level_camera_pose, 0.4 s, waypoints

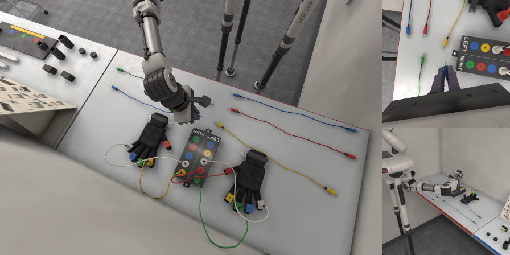R -26 575 221, 34 94 1, 0 1 -100, 11. Base. Camera 1534, -7 95 29, 100 7 0
R494644305534594501500501400011 B500500500

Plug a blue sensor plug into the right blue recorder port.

R492641293496600501526502403000
